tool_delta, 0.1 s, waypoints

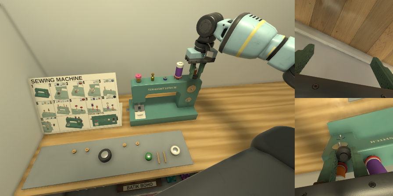R 219 328 505, 0 100 0, -99 -1 -14, 26. L -319 1018 -242, -12 99 -2, 37 3 -93, 110. Base. Head -22 43. Camera 1390, 0 68 73, 100 0 0

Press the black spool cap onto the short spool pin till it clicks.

R463488439500499500491 L500499499500500500500 B500500500
